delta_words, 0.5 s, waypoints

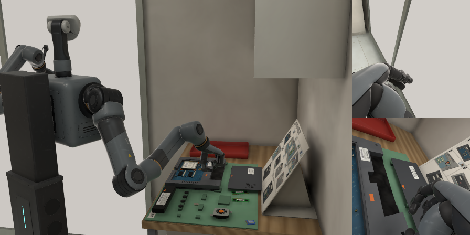R 134 579 1462, 0 100 0, 86 0 51, 12, tips 17 26 108, 26 66 109, 6 44 75, -13 40 67. L -629 254 1918, 64 63 45, 76 -43 -49, 96, tips 17 13 122, 29 -106 123, 6 -107 125, -18 -107 121. Base. Camera 666, -1 23 97, 100 3 0

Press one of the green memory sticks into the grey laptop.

R right 67 up 6 near 75 ccw 26 tipright 3 open 8t500495500i501505500m500500500r500500500 L right 0 B500500500
